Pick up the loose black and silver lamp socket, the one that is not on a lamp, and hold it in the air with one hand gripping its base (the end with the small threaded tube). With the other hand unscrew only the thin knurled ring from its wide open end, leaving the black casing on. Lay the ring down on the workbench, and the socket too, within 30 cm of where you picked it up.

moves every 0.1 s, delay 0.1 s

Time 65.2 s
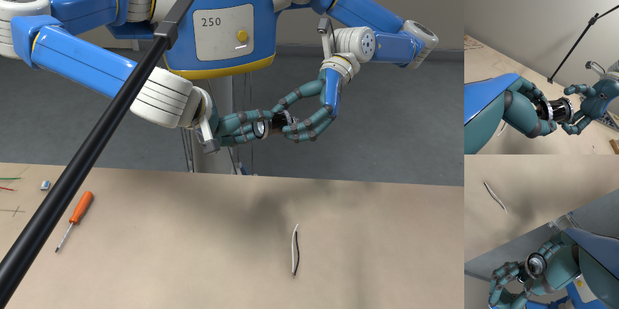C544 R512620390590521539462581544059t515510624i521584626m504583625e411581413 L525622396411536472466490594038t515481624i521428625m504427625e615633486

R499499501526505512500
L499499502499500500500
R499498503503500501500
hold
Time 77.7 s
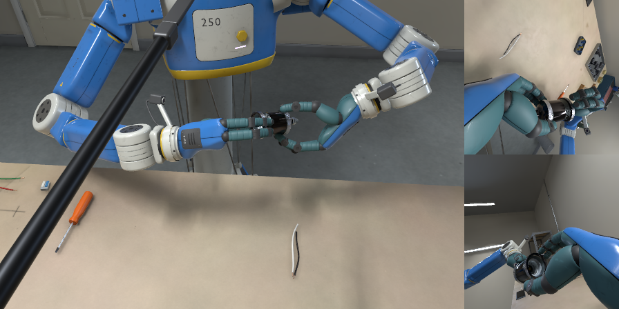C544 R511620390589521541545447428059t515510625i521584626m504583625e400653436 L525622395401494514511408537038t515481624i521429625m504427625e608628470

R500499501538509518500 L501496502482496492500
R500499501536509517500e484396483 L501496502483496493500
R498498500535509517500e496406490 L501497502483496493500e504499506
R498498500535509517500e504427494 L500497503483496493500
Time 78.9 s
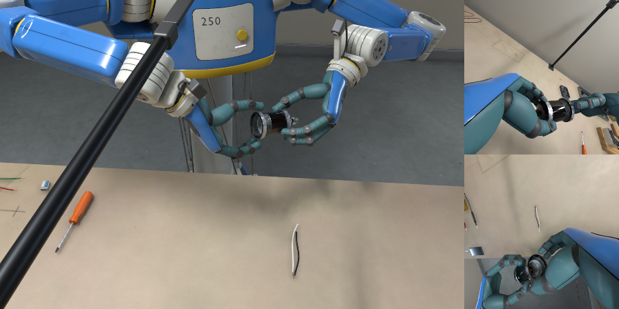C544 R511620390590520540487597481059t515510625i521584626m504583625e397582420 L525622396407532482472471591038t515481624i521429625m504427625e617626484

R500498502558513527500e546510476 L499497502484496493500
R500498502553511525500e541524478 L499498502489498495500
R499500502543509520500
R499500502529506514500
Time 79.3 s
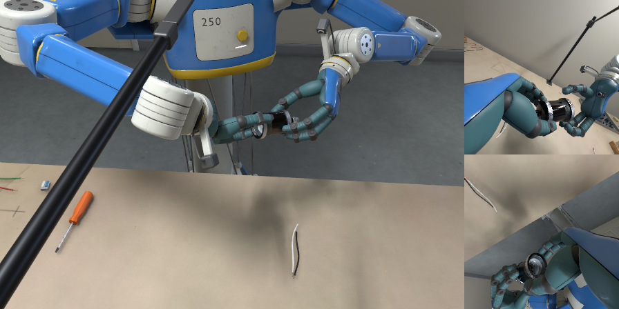C544 R511619390589521540459573554059t515510625i521584626m504583625e413584411 L525622396411535471466492594038t515481624i521429625m504427625e617631487

R499499502514503507500 L499497501499500500500
hold
L499498502
hold
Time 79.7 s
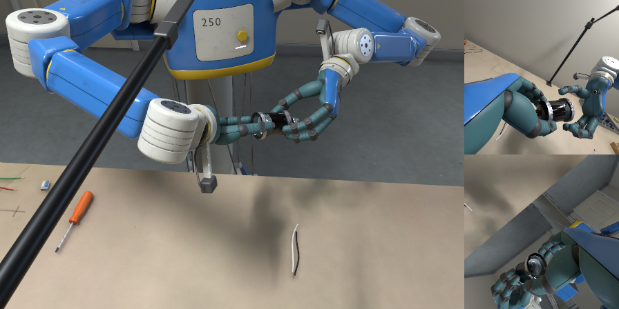C544 R511620390589521540455557569059t515510625i521584626m504583625e419588409 L525622396411535471466493594038t515481624i521429625m504427625e617631487

hold
hold
R499498501497499498500t500509500i500491500m500495501 L500498501502500501500
R499498501490498495500t500510500i500490500 L500498501505501502500e502491497
R499498502473494487500t500504500i500495500m500495500 L500498501510502504500
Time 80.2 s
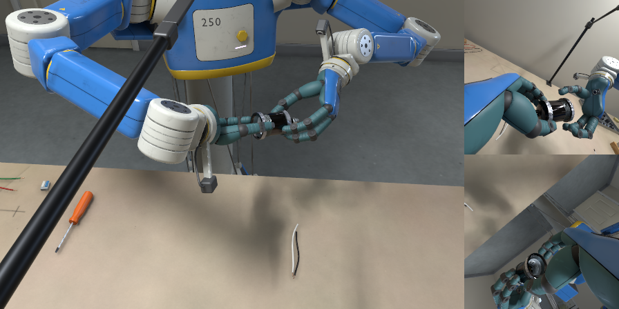C544 R511620390589521540456559568055t515511625i521582626m504582625e419588409 L525622396411535471466492594038t515481624i521429625m504427625e617631487

R499499502455490479500t500499500m500494500 L500499500514503507500
R499498501444487474500t501509499i500492499m500497499 L500500499520504509500
R499498501442487474500t502521496i500485497m500495498 L500500499524505511500t504471492
R499498501443487474500t502530492i500481495m500493497 L499499499526506512500
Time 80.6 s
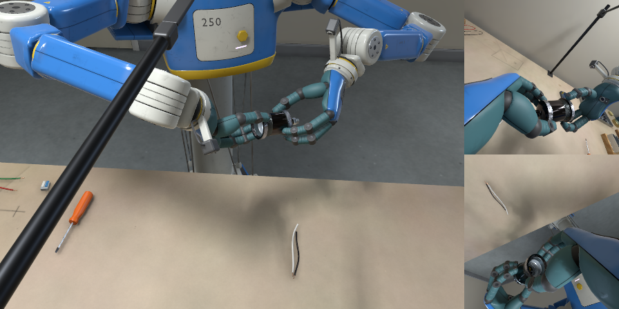C544 R511620390589521540469592523046t515515625i521576626m504576626e408585413 L525622395407532481471472592038t515481624i521429625m504427625e618626485

R499499501442487473500t502527493i500482496 L500500498527507513500
R499499501442487473500i499481496m501492499e463512523 L500500498528507513500
R499498501443487473500t502524495i499482497 L500500499527506513500
R499498501445487474500t502521496i499484497m501493499 L499500500526506512500
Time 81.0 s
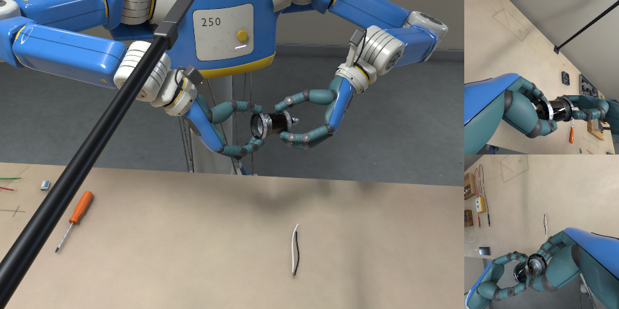C544 R511620390589521540505584446043t515518624i522576625m504576625e392588422 L525622395402520498486437577038t516481624i521429625m504427625e616624480

R500499501448488475500t502518497i499486498m500494499 L500501500525506511500
R500499501454489478500t502514498i499489498m500496499 L500501499522505510500
R501500501459490480500t501512498i499491498m500497499 L500502499520504509500
R501500501462491481500t501510498i499492498 L500501500518504509500
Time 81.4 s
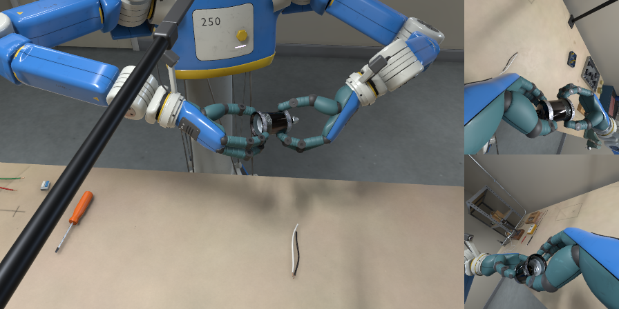C544 R511619390589521541536523409043t515517625i521576626m504575625e384601428 L525622395401503510503414551038t516481624i521429625m504427625e612625474

R501500501462491481500t501509499i499492499 L500501500518504509500
R500499501460490480500t501513498i500490499m500496499 L499501500519504509500
R499500500458490479500t501520496i500486498m500494499e562606526 L499501501520505509500
R500500500455489477500t501521496i500485497 L499502501522505510500
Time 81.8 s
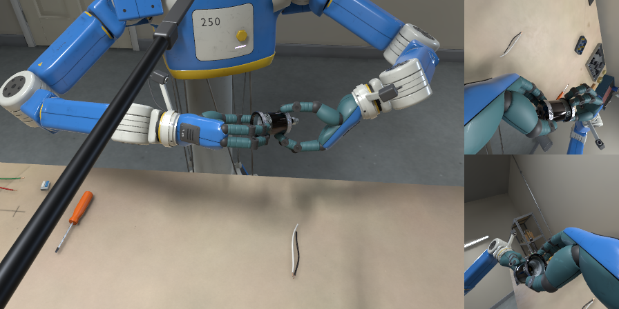C544 R511619390589522540546465418044t516517624i521576625m504576625e391641434 L525622395402488514516405527038t516481624i521429625m504427625e608628470

R501500501451488476500 L500502501524505511500
R501499502446487475500t501519497i499486498 L500502501526506512500t501471492
R501499502444486474500t502518497i499487498e565502480 L500501502526506512500
R500499501442486473500t502517497i499488498m500495499 L499501502524506512500
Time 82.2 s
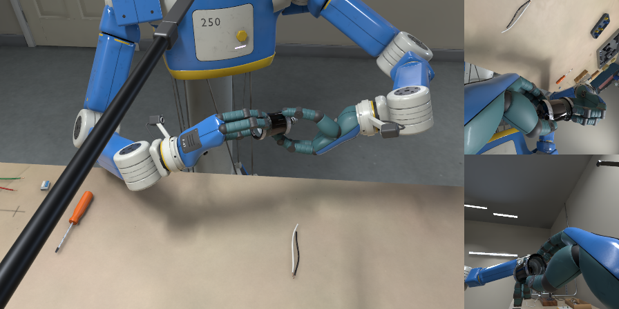C544 R511620390589521540535412468043t515517624i522576626m504575625e420666439 L525623395406469515530405494038t516481624i521429625m504427625e603631465

R500499501441486473500t501515497 L498501503522505511500
R500498502441486473500t501514498i499489498m501496499 L498500503518505509500
R500498503442486474500e530455463 L499499503514504506500
R499498502449488478500t501513498i499490498 L499499502508502503500
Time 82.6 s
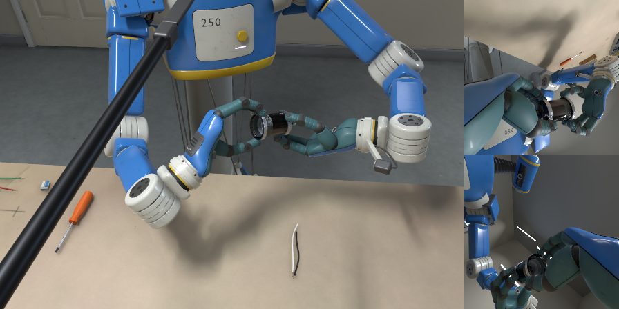C544 R511620389590520540500411545043t516517625i521576626m504575625e440657426 L525623395413452509542417464038t516481624i521429625m504427625e598635463

R499498502461491483500t501514498e506465477
R498498502477495490500i499490498
R498498502489498496500t501516497i499489498 L498498502500500500500
hold
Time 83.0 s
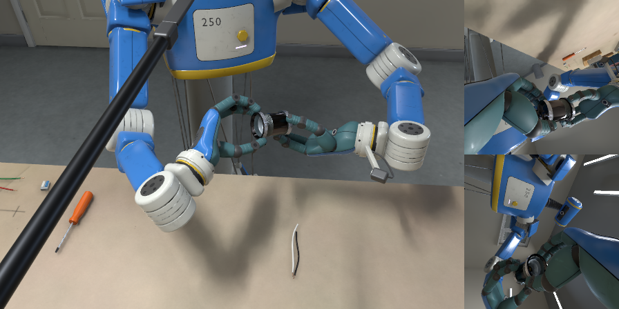C544 R511620390589520540474450583044t516517625i521575625m504575625e444644417 L525623395414449507544421457038t515481624i521429625m504427625e597635462

Rt501517497
Ri500488498
Rt500511499i500492499m500497500
Rt500503500i500498500m500499500
R499499501502501501500t500498500i499502500m500502500
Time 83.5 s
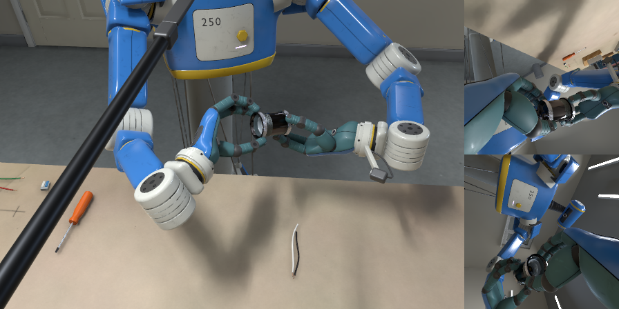C544 R511620390589521540473453584044t516516625i521576626m504575625e444644417 L525623395414449507544421457038t515481624i521429625m504427625e597636462

R500499501505501502500t500497500i499504500m500504500 L499498501497500499500
R500499501514503506500t500494500i500507500m500507500 L500498501494499497500
R500498502531507515500i500506500m500506500e486520512 L500497501489497495500
R499499502547511522500 L500496501485496493500e509490503
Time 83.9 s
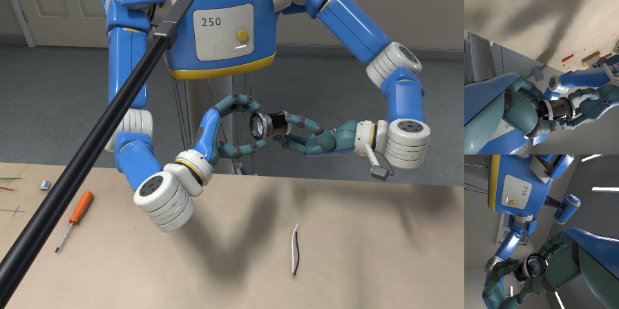C544 R511620389589521540479441578054t516512625i521581626m504581625e443645418 L525624395413451509542418461038t516481624i521429625m504427625e598635462

R498499502556513526500t500499500i500501500 L500495501479495491500
R498498502559514526500 L500494501475494488500
R498498502559514527500e454529535 L500495501473494487500
R499498501559514527500 L500495501473494487500
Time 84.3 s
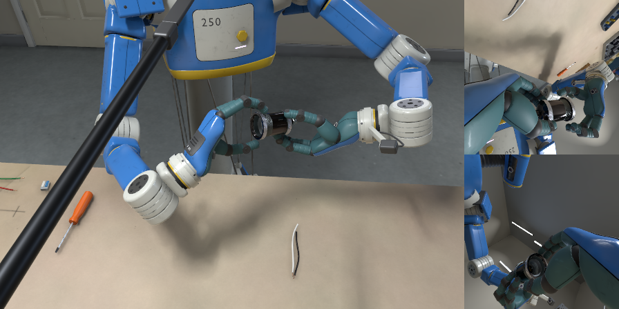C544 R511620390589521540516403517059t515510625i521584626m504583625e432659429 L525623395407466514532406490038t516481624i521429625m504427625e602631464

R499498501559514527500e434498521 L500495501472494487500
R499499501556514525500 L500495501473493488500
R499499502552513524500e424448495 L501495502475494489500
R500498502548512522500 L500495502477494490500
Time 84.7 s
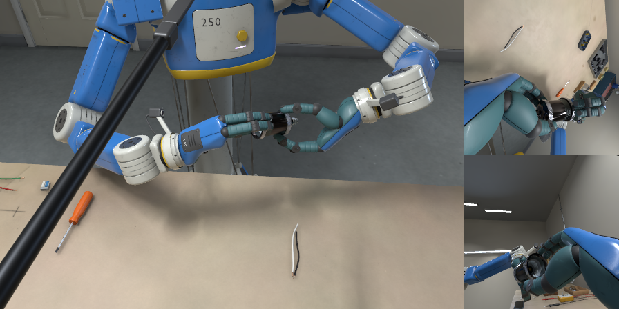C544 R511620390589521541543431442059t515510625i521584626m504583625e408659437 L525623395402488515515405528038t515481624i521429625m504427625e608628469

R500498502543511520500 L500496502479495491500
R500499501539510518500 L500497502481496492500
R499499500536509517500 L501497502483496492500
R499498500535509517500e495404489 L501496502484496492500e504498506
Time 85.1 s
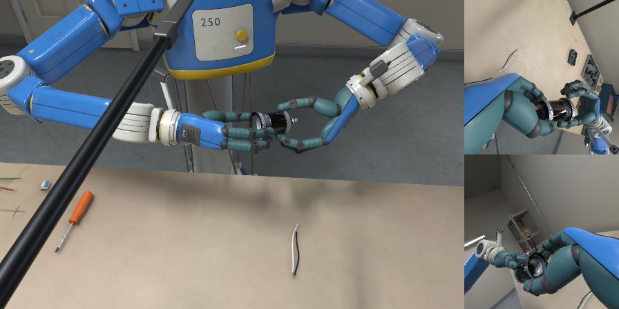C544 R511620390589521541544487411059t515510625i521584626m504583625e385625430 L525622395401504509502416554038t515481624i521429625m504427625e612626474

R499498500535509517500 L501496503484496493500e508495511
R499498501536509517500 L500496503483496493500
R499498501539510519500e514453495 L500497503481496492500
R500499501547511522500 L500497503478495490500
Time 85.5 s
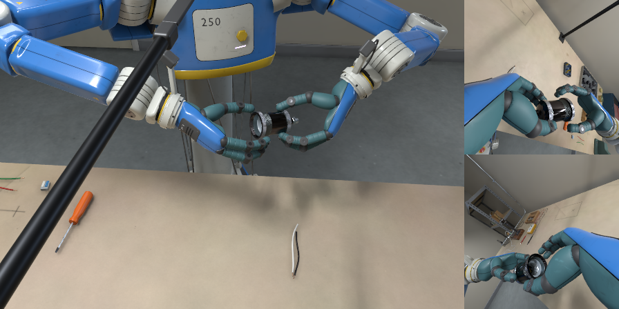C544 R511620390589520540531539413059t515510625i521584626m504583625e385592427 L525622395401515502490431571038t515481624i521429625m504427625e615624478

R500499500553512525500e526475485 L499497504475494488500
R500499501557513527500 L499496504473493488500
R500498502558513528500 L499497504473494488500
R501499502558513528500 L499498504475494489500
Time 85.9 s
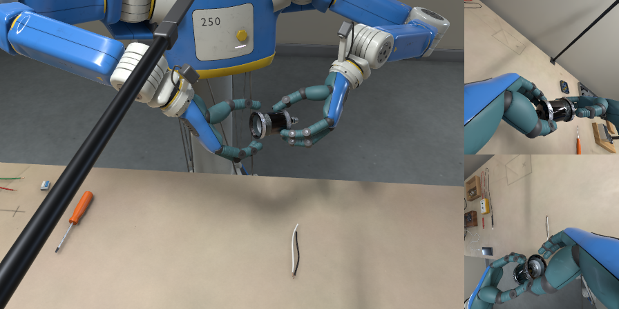C544 R511620389589520540497592460059t515510625i521584626m504583625e394580423 L525622396405529486475461589038t515481624i521429625m504427625e618622483

R501498502558513527500 L499497503479495490500
R501499502557513527500e544517475 L499497503484496493500
R500499502554512525500 L500498502489497495500
R499500502544510520500
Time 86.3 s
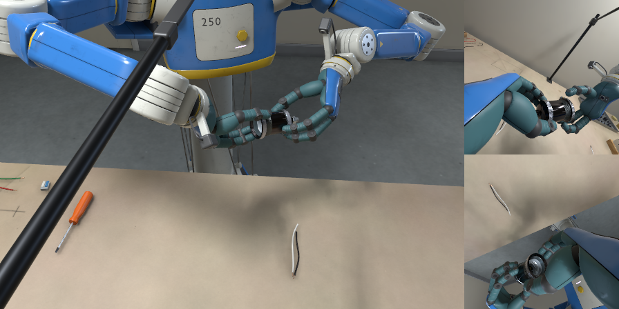C544 R511619390589521540463585538059t515510625i521584626m504583625e410581414 L525621396410534472467489594038t515481624i521429625m504427625e618627487

R499499501531507514500 L499498501497500499500
R499499502516503507500
hold
hold
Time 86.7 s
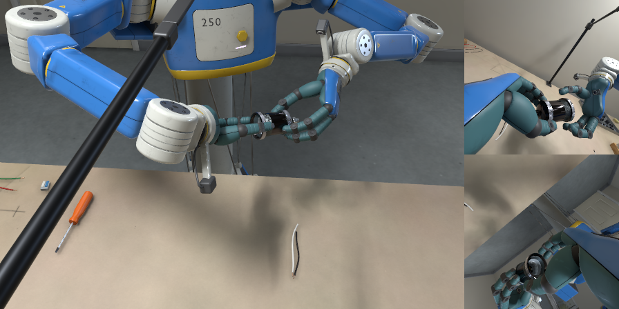C544 R511620390589521540456558569059t515510625i521584626m504583625e419586409 L525622396411534470466493594038t515481624i521429625m504427625e618629488

R499498502500500500500
hold
R499499501
Rt500501500i500499500m500498500
R499499501497500499500t500510500i500490500m500495500 L499498501502500500500
R499498501493499497500 L499498501504501502500
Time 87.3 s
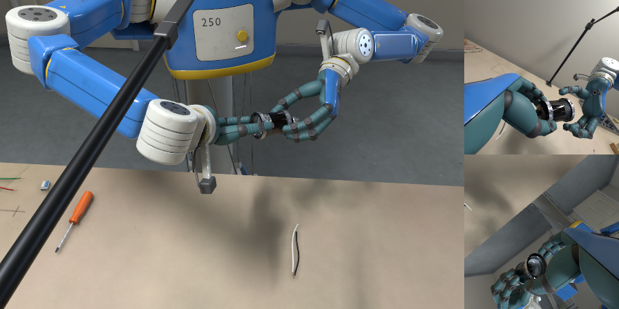C544 R511620390589520540456557569057t515510625i521583626m504582625e419587409 L525622396411534470466493594038t515481624i521429625m504427625e618629488

R499498501478495490500t500504500i500495500m500495500 L500499500508502504500
R499499501460491481500t500498500i500500499m500495500 L500500500513503506500
R499498502447488475500t500506499i500494499m500498500 L500499500518504508500
R498498502442487473500t501519497i500487498m500496499 L500499500523505510500
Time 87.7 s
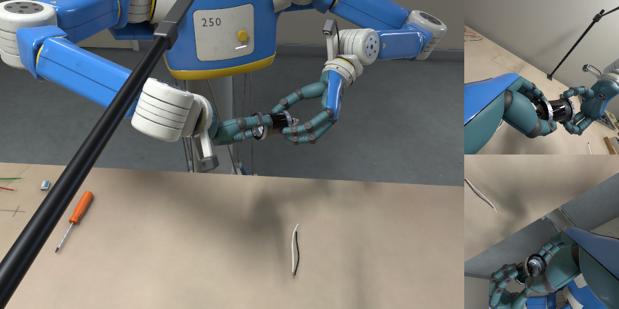C544 R511620389589520540463585539047t515515625i521577625m504576625e413585411 L525622395408532478470478593038t515481624i521429625m504427625e618626486

R498498501442487474500t502529493i500481496m500493498e458499522 L500499499525506512500
R499498500442487473500t502528493i500481496 L500500498527506513500
R499499500442487473500i499480496m500491498 L500501498528506513500
R499499501442487473500t502523494i499482496m500492498e467517521 L500501499528506513500
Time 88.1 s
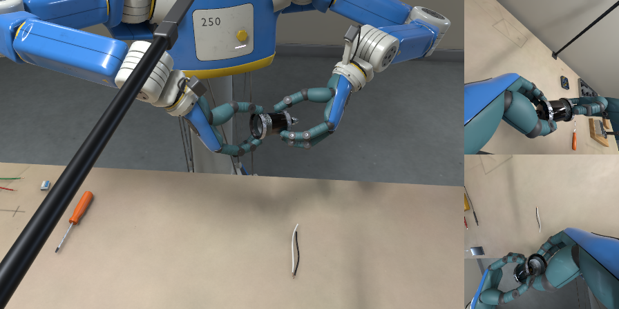C544 R511620390589520540497592460043t515518624i522576625m504576625e397584420 L525622395403522494483444581038t515481624i521429625m504427625e618622482

R499499501445487475500t502521495i499483497m500493498 L500500499526506512500
R499498501450488477500t502518496i499486497m500494498 L500500500523506511500
R500499501455489478500t502516497i499487498m501495499 L500500500521505510500
R501500501460491480500t502515497i499488498m501496499 L500501500519505509500
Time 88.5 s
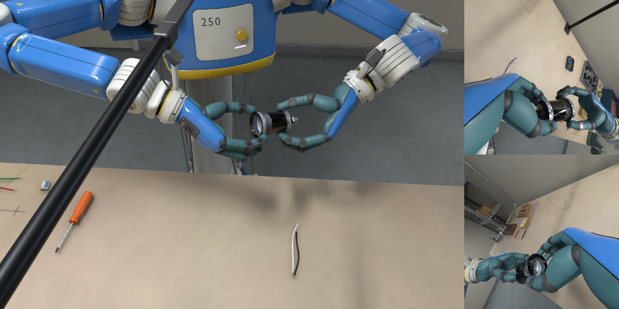C544 R511619390589522541531538413043t515517624i521576625m504576625e386592427 L525622395400506508499418557038t515481624i521429625m504427625e614623476

R501501501463492482500 L500501499518504509500
R501500501465492483500t501515498m500496499 L499501500517504508500
R500500501463490481500t501517497i499487498m500495499 L499501501518504509500
R499499501460490479500t501519497i499486498e551620526 L499500501519505509500
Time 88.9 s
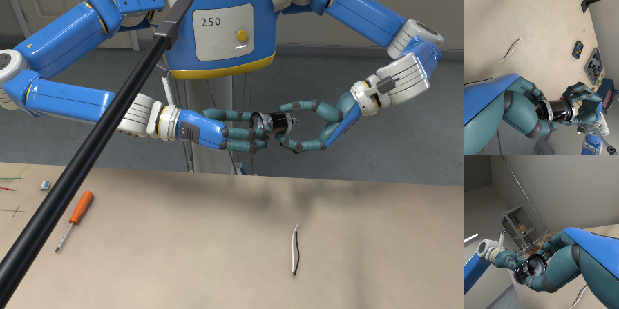C544 R511619390589522540544481412044t516517624i521576625m504576625e385621430 L525623395401492513512407535038t515481624i521429625m504427625e611625472

R499500500456489478500 L499501501521505510500
R500500500452488477500 L500501501523505510500
R500500501448487475500t501518497 L500502501525506512500
R501500502445487473500t501516497i500487497e573519490 L500502502526506512500
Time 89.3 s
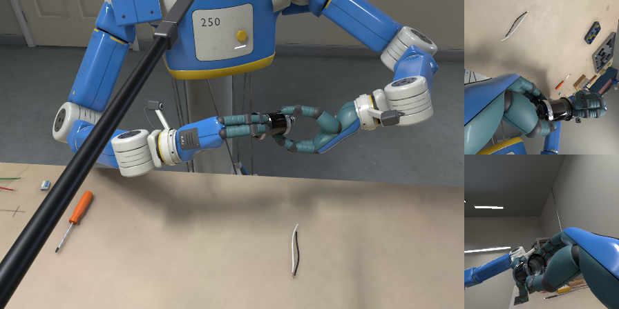C544 R510620389589522540541424449043t516517624i521576626m504576625e407660439 L525623395404475515526404505038t515481624i521429625m504427625e606628467

R501499502444486473500t501515498i500488498m500496499 L500501502526506512500
R500498502442486473500t501514498i500489498 L499501502524506511500
R499498502442486473500i499489498 L498500503521505510500
R499499502442486474500e535459462 L498500503516504508500
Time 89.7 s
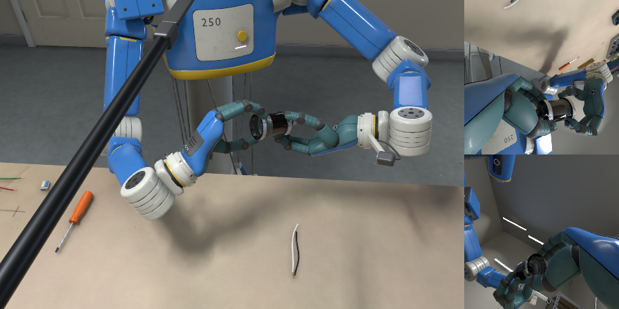C544 R511620390590520540511404525044t516517625i521576626m504576625e433663432 L525623395411456510539413470038t515481624i521429625m504427625e601632463

R500498502444487475500 L499499503511503505500e489512497
R499498502453489479500e515460471 L499499502506501503500
R499498502467492485500e504470480
R498498501482496493500
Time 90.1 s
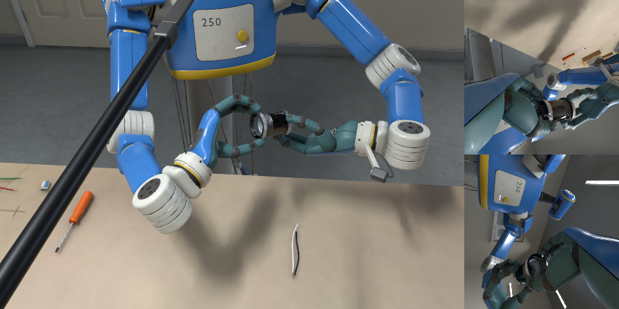C544 R511620390589520540477443579044t516517625i521576626m504576625e444648419 L525623395414449506544421457038t515481624i521429625m504427625e597636462

hold
R499498501498500500500
hold
hold
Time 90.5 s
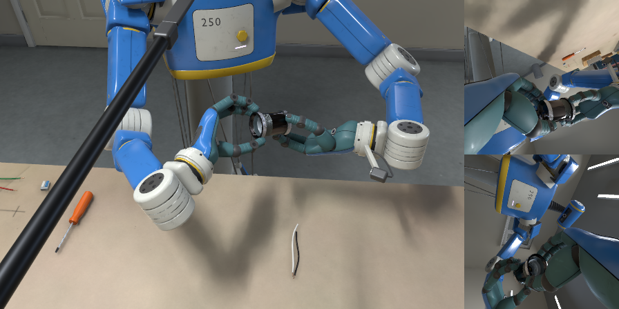C544 R511620390589521540473453584044t516517625i521576626m504576625e443644417 L525623395414449506544421457038t515481624i521429625m504427625e597636463

hold
Rt500507499i500495499m500498499
R499499502502501501500t500499500i500501500m500501500 L499498502
R499499502505501502500t500498500i500502500m500503500 L499498502498500499500
R499499501511503505500t500496500i500504500m500504500 L500498501495499498500
